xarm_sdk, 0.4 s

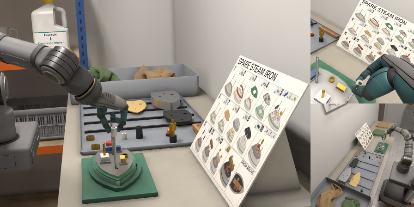R 408 -370 141, 1 36 -93, 100 0 1, 3, tips 13 27 104, 13 48 105, 6 37 53. Base. Camera 355 -1471 467, 13 96 -24, 99 -15 -4
arm.set_servo_cartesian([408.2, -370.1, 141.4, 179.3, -20.9, 90.2])
arm.set_gripper_position(28)
arm.move_thumb(12.6, 27.5, 104.0)
arm.move_index(13.4, 47.9, 104.9)
arm.move_middle(5.9, 37.4, 53.2)
base.move(0.0, 0.0, 0.0)

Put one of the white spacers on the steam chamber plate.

arm.set_servo_cartesian([408.3, -369.7, 110.8, 179.3, -20.9, 90.2])
arm.set_gripper_position(0)
arm.move_thumb(14.3, 36.9, 101.1)
arm.move_index(15.1, 39.2, 102.2)
arm.move_middle(5.8, 37.0, 53.4)
